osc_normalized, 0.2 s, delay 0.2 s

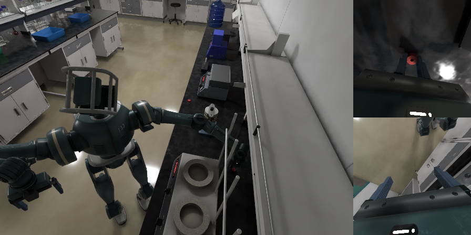R 274 -314 343, 0 0 -100, 0 100 0, 110. L 474 621 22, 1 0 -100, -86 -50 -1, 24. Base. Camera 784 -65 1070, -60 41 -69, 54 84 4

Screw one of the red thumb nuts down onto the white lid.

[0.000, 0.000, 0.000, 0.000, 0.000, 0.000, -1.00, -0.262, 0.066, 0.033, -0.001, 0.000, 0.082, 0.98, 0.000, 0.000, 0.000]
